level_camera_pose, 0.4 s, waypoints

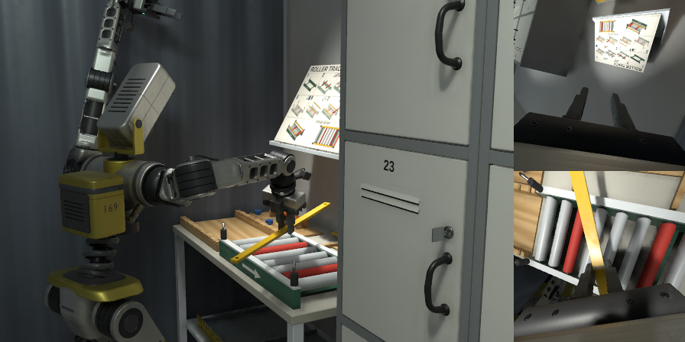R 78 408 1520, 8 92 37, 81 15 -56, 20. L -261 -207 1879, 93 28 -24, 21 13 97, 41. Camera 551, 0 16 99, 100 1 0
R519602630508592537581515444020 L435448720593528476521513597041

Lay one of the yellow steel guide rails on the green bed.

R512601630495594533598510485000
